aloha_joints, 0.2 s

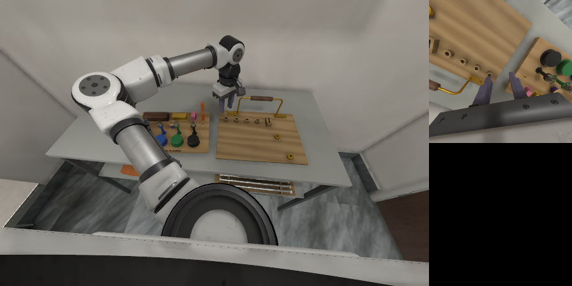R joints -53 104 87 106 75 90 83, 717 -12 169, -1 0 -100, -69 73 1, 37. Torso joints 577. Base. Head 4 56. Camera 241 5 596, 56 4 -83, 7 -100 0
[-0.924, 1.823, 1.512, 1.852, 1.305, 1.566, 1.450, 0.34, 0.577, 0.000, 0.000, 0.000, 0.068, 0.977]

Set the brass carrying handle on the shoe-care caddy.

[-0.815, 1.842, 1.537, 1.761, 1.296, 1.557, 1.269, 0.34, 0.577, 0.000, 0.000, 0.000, 0.068, 0.977]
